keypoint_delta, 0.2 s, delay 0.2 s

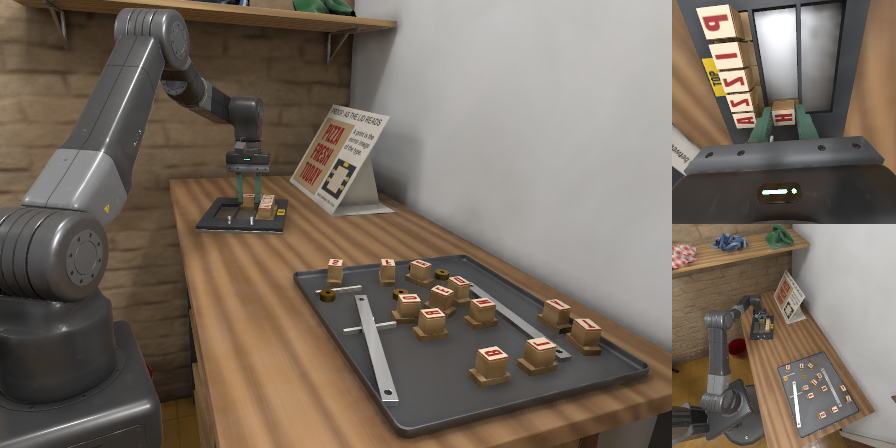R -217 326 1213, 1 100 -1, -100 1 -5, 32. Base. Camera 365, 1 31 95, 100 -5 0

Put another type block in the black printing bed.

R500493499507501502492501501 B500500500
